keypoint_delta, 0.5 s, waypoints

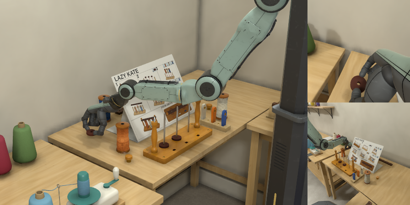R -256 958 1906, -27 93 -26, -70 -1 71, 19, tips 23 29 129, 23 82 130, 8 53 80, -14 50 71. Base. Camera 1013, 0 39 92, 100 -1 0

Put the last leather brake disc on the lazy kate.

R570425483463498534497498521t500504498i501495499m500501497r500501498 B500500500
